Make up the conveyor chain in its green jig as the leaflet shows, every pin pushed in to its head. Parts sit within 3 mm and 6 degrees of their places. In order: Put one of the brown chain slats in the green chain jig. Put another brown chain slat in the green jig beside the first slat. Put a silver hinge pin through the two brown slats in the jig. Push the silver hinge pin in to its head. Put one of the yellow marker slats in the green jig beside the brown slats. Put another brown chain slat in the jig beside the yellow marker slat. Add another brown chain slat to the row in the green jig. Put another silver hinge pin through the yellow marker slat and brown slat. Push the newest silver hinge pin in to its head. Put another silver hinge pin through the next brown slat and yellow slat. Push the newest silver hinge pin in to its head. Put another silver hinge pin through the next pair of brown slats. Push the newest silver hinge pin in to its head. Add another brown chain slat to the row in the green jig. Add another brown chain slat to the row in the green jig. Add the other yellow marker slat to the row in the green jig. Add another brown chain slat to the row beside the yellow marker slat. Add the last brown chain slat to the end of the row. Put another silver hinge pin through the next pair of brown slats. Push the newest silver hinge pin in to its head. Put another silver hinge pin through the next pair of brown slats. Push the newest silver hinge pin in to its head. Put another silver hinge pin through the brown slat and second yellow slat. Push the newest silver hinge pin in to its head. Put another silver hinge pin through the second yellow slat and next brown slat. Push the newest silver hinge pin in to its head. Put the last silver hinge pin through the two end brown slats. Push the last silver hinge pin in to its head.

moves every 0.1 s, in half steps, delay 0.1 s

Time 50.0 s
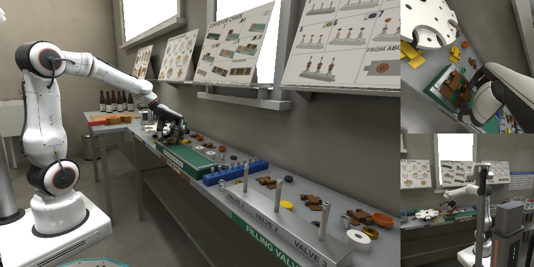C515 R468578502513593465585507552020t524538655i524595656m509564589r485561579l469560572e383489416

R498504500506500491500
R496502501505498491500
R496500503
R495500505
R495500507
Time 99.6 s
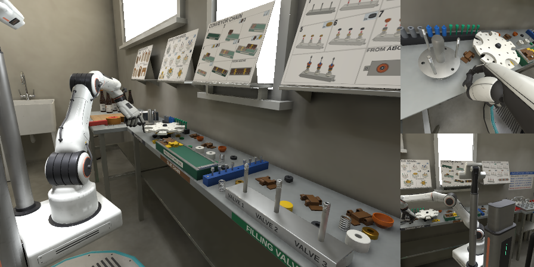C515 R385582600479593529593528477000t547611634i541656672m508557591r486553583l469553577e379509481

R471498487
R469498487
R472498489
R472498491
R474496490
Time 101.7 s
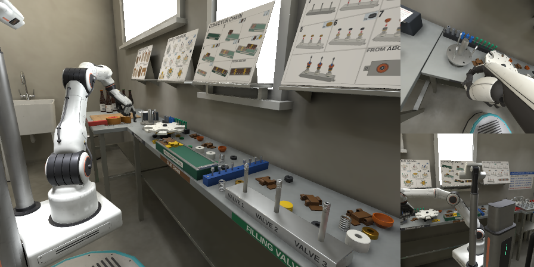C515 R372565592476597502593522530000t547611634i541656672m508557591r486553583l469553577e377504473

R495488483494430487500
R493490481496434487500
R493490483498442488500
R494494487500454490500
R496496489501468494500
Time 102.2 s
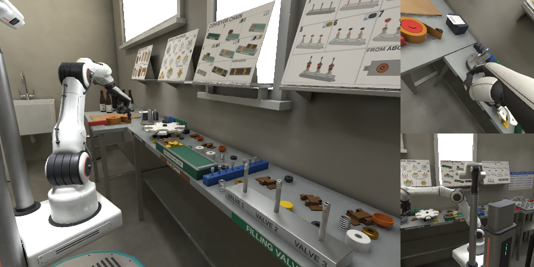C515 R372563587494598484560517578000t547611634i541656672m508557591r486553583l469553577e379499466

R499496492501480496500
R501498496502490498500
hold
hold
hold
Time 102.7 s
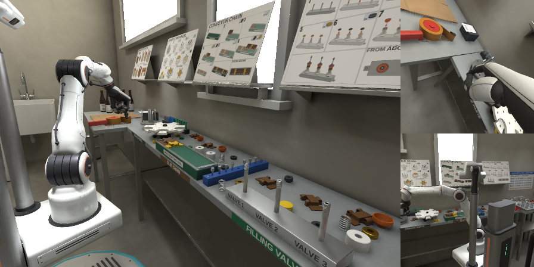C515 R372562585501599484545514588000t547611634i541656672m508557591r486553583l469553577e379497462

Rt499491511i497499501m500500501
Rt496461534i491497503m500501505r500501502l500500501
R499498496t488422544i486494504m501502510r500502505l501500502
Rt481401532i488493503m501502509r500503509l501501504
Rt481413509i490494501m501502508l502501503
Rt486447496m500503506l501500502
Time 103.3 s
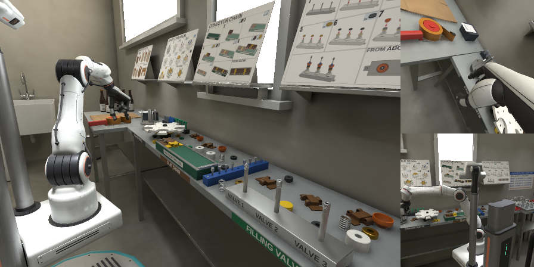C515 R371562585501599484546514588044t536540680i527651676m509559600r486555588l469554579e379497462

Rt493474494r500501502l501500502
Rr500501502
Rt499496499
Rt499509501i499488502l500501502
Rt499515501i499483502
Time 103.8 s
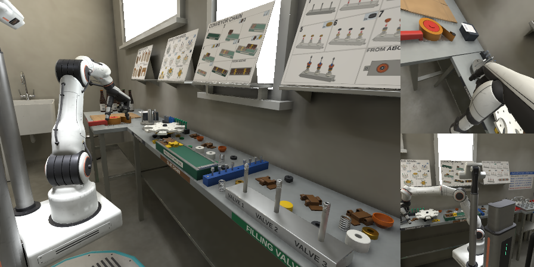C515 R371562585501599484546514588100t522484675i522648676m509562605r486557594l470554583e379497462

Rt500516501i500482502
Rt500512500i500486500
Rt500513500i500487500
Rt500513500i500488500
Rt500512500i500487495
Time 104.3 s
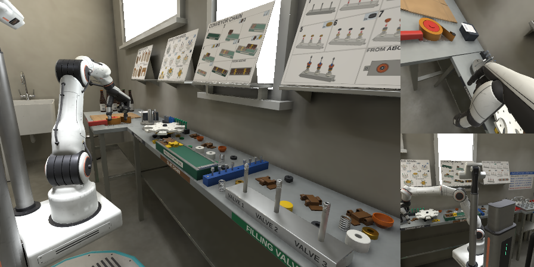C515 R371562585501599484546514588066t521505677i521623678m509562605r486557594l470555584e379497462

Rt500511499i500488489
Rt500510495i501488482
Rt500510488i501494488
Rt501509483i501496491
Rt500504490i501498495
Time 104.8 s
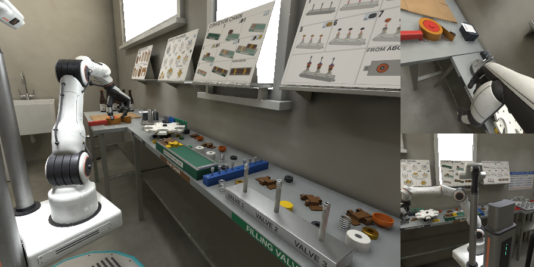C515 R371562585501599484546514588037t522524671i522603661m509562605r486557594l470555584e379497462

Rt501505489
Rt500503498i500499500m500500499r500500499
Rt500500499i500499500m500499500r500500499
Rt500500501m500499500
Rt500503500i500496498m500500499r500500499l501501499
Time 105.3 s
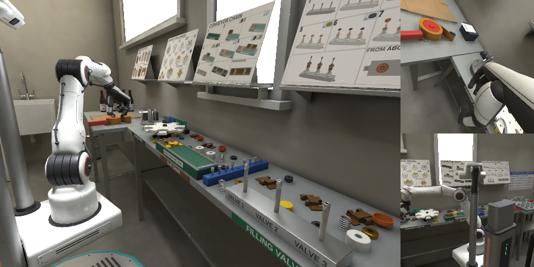C515 R371562585501599484546514588029t522531658i523601657m509562605r486557594l470555584e379497462

Rt501501498i500501500
Rt501501497i500501500m500501500r500500501l500500501
Rm500500501r500500501l500500501
hold
R504498499500496500500
R511504502500486498500
R519510503501474494500
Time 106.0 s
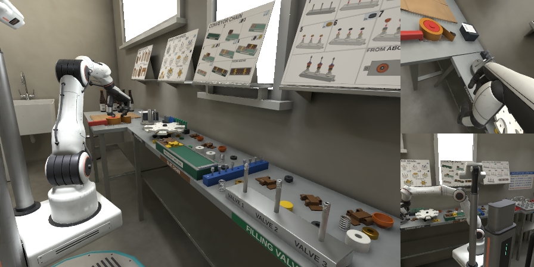C515 R372562585501599484545514588027t523532655i523600656m509562605r486557594l470555584e379497462

R527518505503460491500
R538522507504448489500
R546526510506438487500
R548526510508434486500
R546526508508438488500
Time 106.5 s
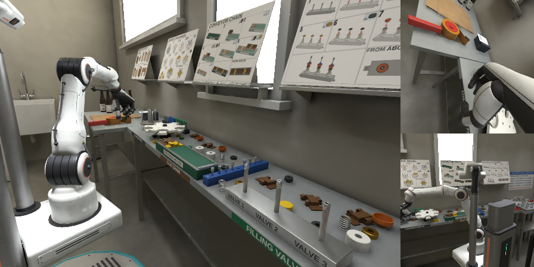C515 R381568588516598488507511599027t523532655i523600656m509562605r486557594l470555584e383495459

R544526506509442492500
R540524505511448494500
R535522504511454494500
R533522504509456496500
R533524504509458496500
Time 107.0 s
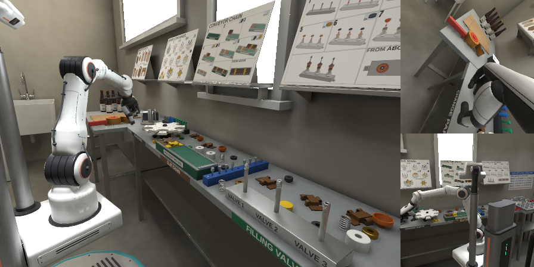C515 R392575591527596507457506590027t523532655i523600656m509562605r486557594l470555584e388494457

R534524506509460496500
R531524505508460499500
R529524505508462499500
R527522505508468499500
R521518502506476501500
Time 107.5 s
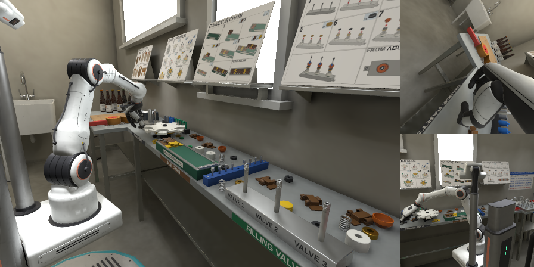C515 R400582594525594525426502568027t523532655i523600656m509562605r486557594l470555584e393496460

R513510502504484501500
hold
hold
hold
R495482497500502500500
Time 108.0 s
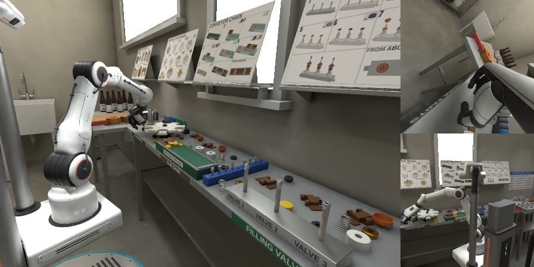C515 R403585595521593530418500558027t523532655i523600656m509562605r486557594l470555584e396498463

R487464494500506500500
R471448487500514502500
R457446477499524504500
R450448470499530506500
R449454466499532506500
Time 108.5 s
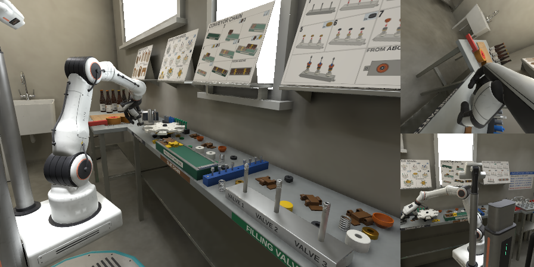C515 R396575592523594527427498568027t523532655i523600656m509562605r486557594l470555584e392495457

R458464469499528506500
R467472475501522506500
R476482482501516504500
R483488487500510502500
R493494493
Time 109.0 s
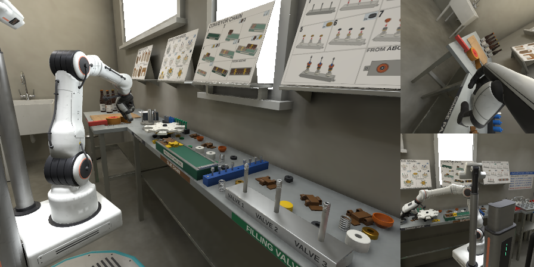C515 R387567586523595522443495582027t523532655i523600656m509562605r486557594l470555584e388491445

R499496496500502500500
hold
hold
Ri500501500
Rt518509503i500511504m500500508r500500502
Rt552535499i501543511m498515545r499500524l500499508
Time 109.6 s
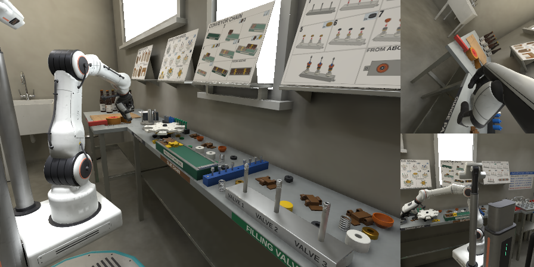C515 R386566585524595522445495583027t524532655i523601656m509562605r486557594l470555584e387491444

Rt568563483i506578498m496576572r494538569l495511542
Rt552582462i510580483m497638541r487611565l482559562
Rt509583449i512557472m500638492r491639522l471609533
Rt485557462i509522484r495608477l474600498
Rt492524480i505509492m501516489r502535482l492554481
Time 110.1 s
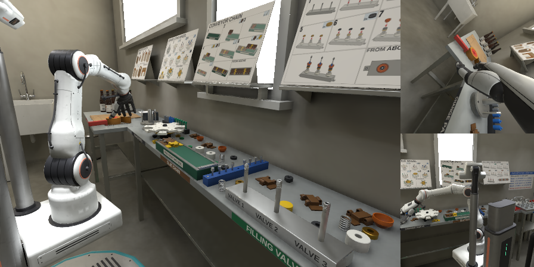C515 R386567585524595522445495583048t596631615i534697644m506704658r475678661l445637646e387491444

Rt493503501i503497503m500486511r501504496l500517486
Rt493488516i503488512m500421531r502460523l503495504
Rt481479525i503469525m501363492r506390510l511441520
Rt470472523i503463525m501368434r509363454l523391491
Rt471479513m501427414r508403417l523399446
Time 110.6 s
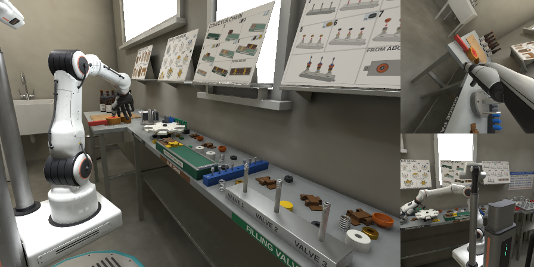C515 R386567585524595522445495583000t573629626i540680660m508597669r480616670l448630647e387491444

R500498498t479489505i500484508r504467431l523450435
Rt491496499l508495460
Rt498497500m500500494l499501486
R502498498500502502500t500497501m500500497r500502494l500501494
R506500499498510502500t500497501
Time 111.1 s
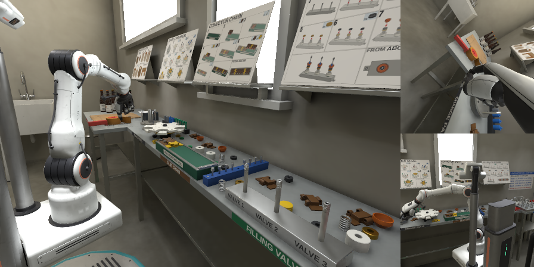C515 R386567585524595522445495583000t547613633i541657672m508557592r486552588l469553580e387491444

R510502500499522504500
R513502502501532506500l500500499
R515502503501540506500
R517502503503542506500
R517504503503542506500
